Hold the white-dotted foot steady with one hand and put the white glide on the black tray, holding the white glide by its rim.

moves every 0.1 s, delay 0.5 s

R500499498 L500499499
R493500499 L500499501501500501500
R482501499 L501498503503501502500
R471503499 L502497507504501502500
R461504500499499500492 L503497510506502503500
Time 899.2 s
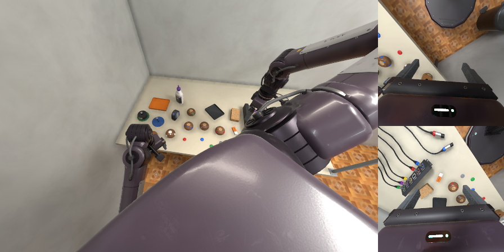C558 R586636353500600500425500434110e595512299 L458649300500600500424500434110e453623214

R455505500 L504496512507502504500
R450506500500499500491 L504496513507502505500
R448507500500500501500 L505495514507502505500
R448507499500500502489 L505495514508502505496
R448505499501499502500 L505495514508502505500
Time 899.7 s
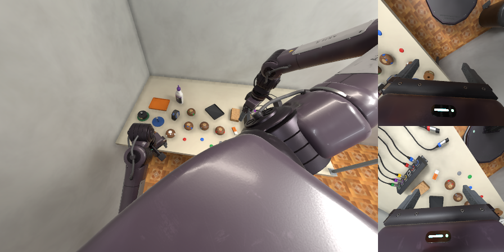C558 R574637354500600499425499434102e595515303 L459648304496600506423501436110e451622215

R448504498501499501489 L505495513507503505495
R448504498501499501500 L505494514508503505500
R448502499501500501488 L505494514508502505500
R455500499501500501500 L504496512506502504500
R466499498 L503497509505502503500
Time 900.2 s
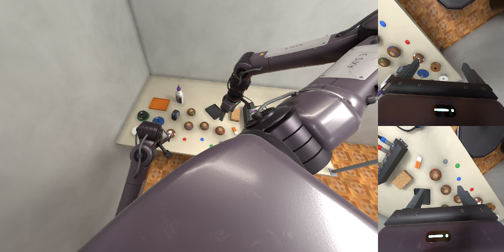C558 R546641354498600499426498433082e595531314 L462646312487597520421502439110e445621218

R473498499e484529511 L503497507504501502500
R475498498500499501500e482517512 L503496506504501502497
R475497498500499500487e479506515 L503496506504501502500
R475496498e478499516 L502497506504501502500
R476495499e478496515 L502498506504501502500
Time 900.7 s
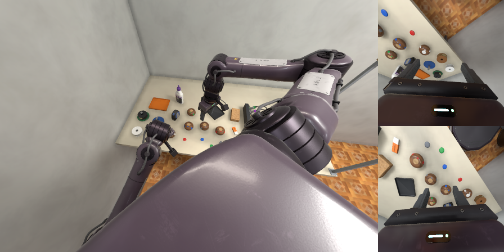C558 R521642354497600500426498433059e589558325 L464643319480593532418502443105e439619222

R477496499500499500500e478496514 L502498506503501502500
R474495498499499499494e475495515 L503497507504501502500
R467492497499499498500e464490519 L504496509505502503500
R460490497498498497500e456484520 L503496511506502504496
R455489498497498496500e446481519 L503496513507502504500
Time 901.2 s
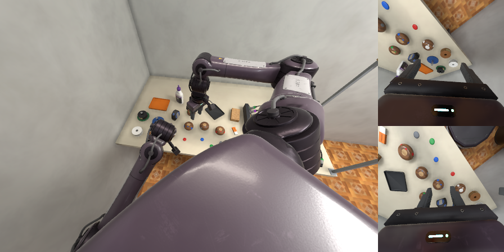C558 R507641354497600500427498432046e578561332 L466642324477589539417503444102e436617225

R453489498496498495500e439477516 L504496514507502505494
R457494498496498494500e439479510 L505497515507502505500
R465499498497498494500e446484504 L505497515508502505500
R474502497498499496500e459488500 L505498514508503505500
R483504498499499498500e471491498 L505499514507503505500
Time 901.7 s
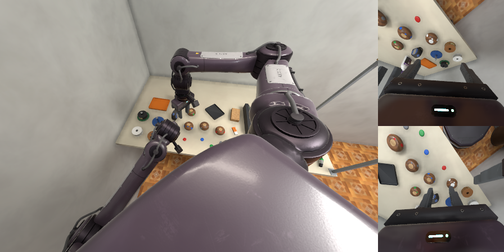C558 R488638354501600496429498430040e557554342 L468641330473583548415503447102e431613231

R492503498e483496498 L505500514507502505500
Re493499499 L504502514508502504500
R500499499 L503505514508503504500
L502507513507503505500
L500509511506502504500
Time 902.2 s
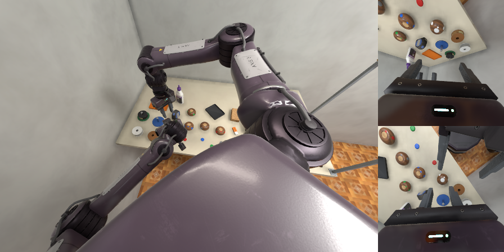C558 R471637354510599491431501428040e532545344 L471640339468573560413502451096e428605239

L499511509506502503500
L498510505504501502500
L498507502502501501500
L500503501
L500501499
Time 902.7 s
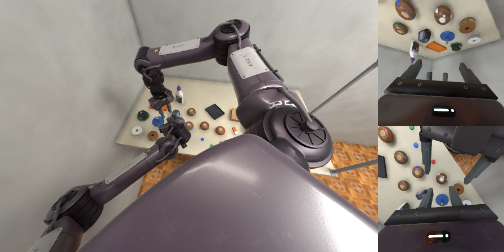C558 R470637354510599491431500428040e530544344 L472643347465561571411500455096e427598246

L501499498500500500500
L500499498
hold
hold
R500499498 L500499498
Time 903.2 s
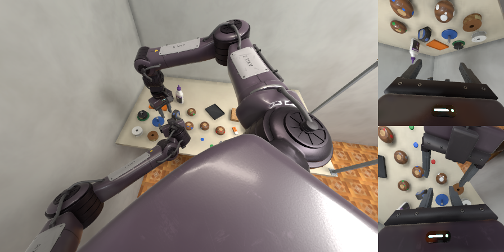C558 R470637354510599491431500428040e531544344 L471647349464558574410500456096e427597248

R500498497 L500499497
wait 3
R500500498
R500504498e497506500 L500504498e502504501
R500511498e497513500 L500511498e502511501
R501517499e497519500 L500517499e502518501
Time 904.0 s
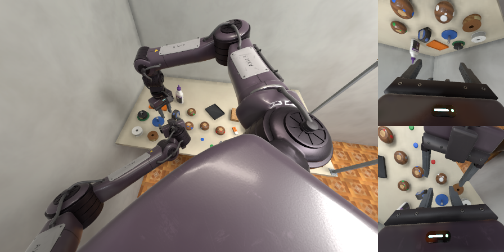C558 R470637354510599491431500428040e531544344 L471647349464558574410500456096e427597248

R501522499e497522500 L500522499e502521500
R500524499e497523500 L500523499e502521500
R500521498e497522500 L500520499e502521500
R500519498e497521500 L500518498e501521500
R500518498e497520500 L500518498e501521500
R500518498e497520500 L499519499e501521500
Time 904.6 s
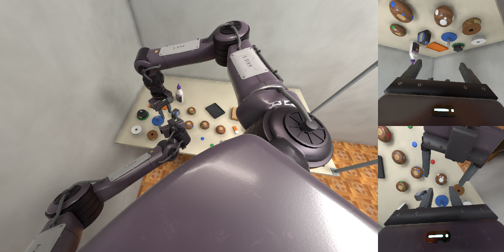C558 R470638354510599491431500428040e531546344 L472648349464558574410500456096e427599248

R500520498e497522500 L499520499e502521500
R500518499e498520500 L500518498e501520500
R500518499e498520500 L500518498e501520500
R500518498e498520500 L500518499e501520500
R501518498e497520500 L500518499e502521500
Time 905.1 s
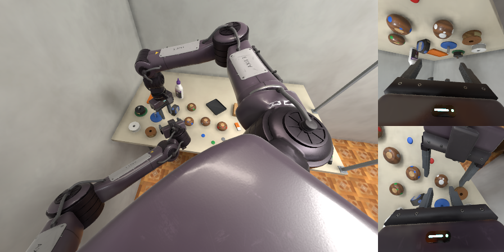C558 R470639354510599491431501428040e530546344 L472649349464557574410500456096e427599248

R500518499e498520500 L500517499e501520500
R500515499e498519500 L500515498e500519500
R500509498e498514500 L500509498e499516500
L500503499
hold
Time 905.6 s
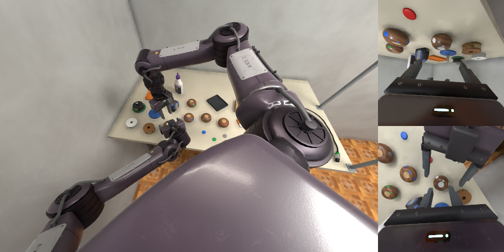C558 R470639354510599491431500428040e530547344 L471649349464558574410500456096e428599248

hold
hold
hold
R500502499500500500489 L499503501
R500505499e495498499 L498507504
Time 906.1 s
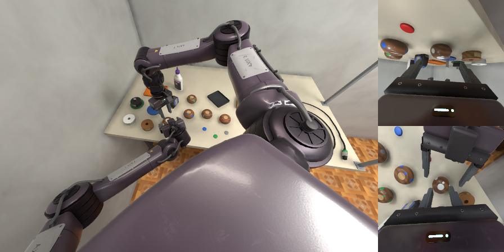C558 R470637354510599491431500428040e531544344 L471647349464558574410500456096e427597248

R501507499e494498499 L496510507
R500507500e494499499 L495512509
R500509499e494501499 L495514510
R500510499e493502499 L495515510
R500510500e493500499 L495513508
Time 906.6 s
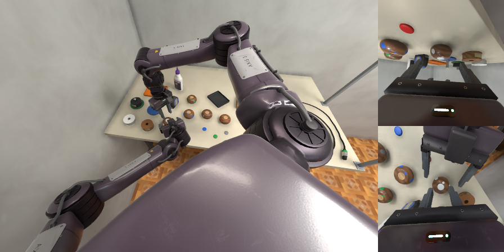C558 R470638354510599491431500428040e530544344 L471649350464558574410500456096e428598248

R500510500e493501499 L496510506
R501510499499499500500 L497507504
R500510498 L498503503500500500460
R500511498 L499501500500500501460
R500509499 L500499499501500500460
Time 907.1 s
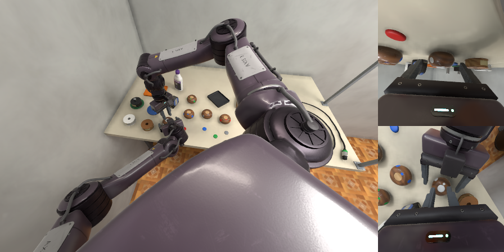C558 R470644354510599491431500428029e528544344 L468657356464557574410500456096e433599249

R501508499
R500506499 L500499499500500500500
R500505499 L500499499500500500460
R500505499 L500499498500500500460
R500506498 L500500498500500500490
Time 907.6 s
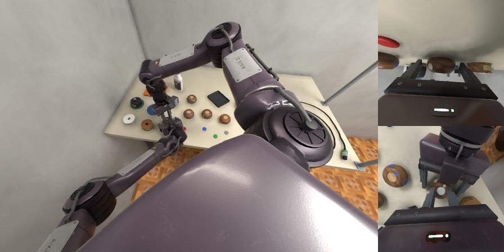C558 R470650354510599490431500427029e526546344 L468659358464557574410500456096e435599249

R500505498 L500501499500500500490
L500501499500500500490
hold
hold
hold
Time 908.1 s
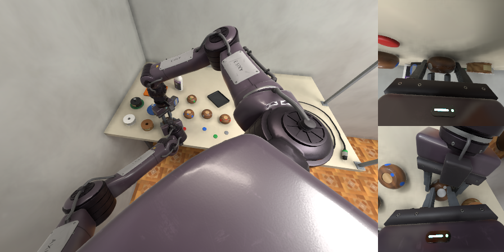C558 R470653355510599490431500427029e525548344 L467659358464557574410500456069e435599250

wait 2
R500502498
R500500497
hold
R500500497500500500497
R501501498
R501502498
R501503498
R501503498499500500497
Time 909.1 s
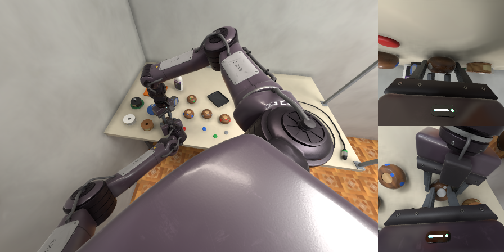C558 R470653355510599490431500427029e525548344 L467659358464557574410500456069e435599250

R501505498498500501497
R501507498498500502500
R501510497497500502497
R502513497496499502500
R502514497497499502497
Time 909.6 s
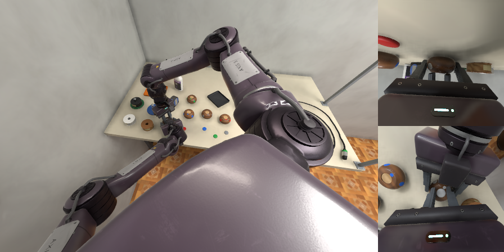C558 R470653355510599490431500427026e526548344 L467659358464557574410500456069e435599250

hold
hold
hold
R501514496500500498500
R501514497503500496500
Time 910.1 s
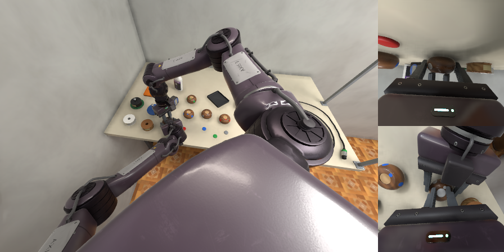C558 R469653356506599487432495427024e527549345 L467659359464557574410500456069e435599251

R501514497504499495500
R502513497504499495500
R502514497502500496500
R502514496501500497500
R502514496500500498500e492505499
Re493505499
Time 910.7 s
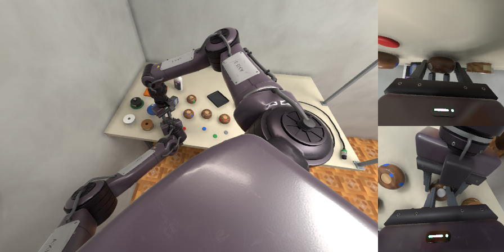C558 R469653356510599492431501427024e524549345 L467659359464557574410501456069e435599251

hold
hold
R502511497497500501504
R502508497495500503500
R502505497
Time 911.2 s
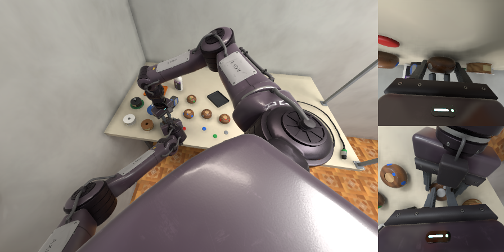C558 R469653356513599495431506427024e522548345 L467659359464557574410501456069e434599251

R502502497499499500500
R502501497
R502500498
hold
R501500498500501499497 L499501499
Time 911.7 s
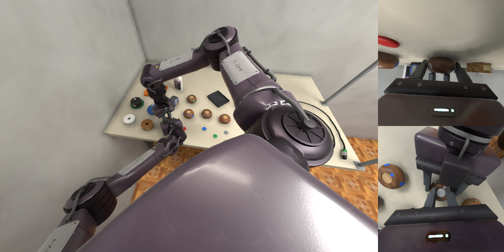C558 R470653355510599491431500427025e525548345 L467659358464557574410500456069e435599250

R501501498
R500502498500500500500
R501503498
R501503498499500501500 L500501499
R501506498498500501497
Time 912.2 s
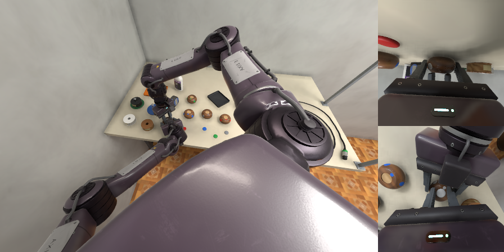C558 R470653355510599490431500427028e526548344 L468659358464557574410500456069e435599250

R501508498498500501500
R501512497497499502497
R502515497496499503500
R502516497
R502516497497500501500
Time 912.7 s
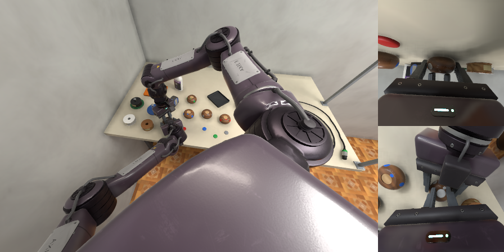C558 R470653355509599490431499427024e526548345 L467659358464557574410500456069e435599250

R502516497497500500497
R502516497498500499500
R502516497501499497500
R501516497503499496500
R501516497504500496500
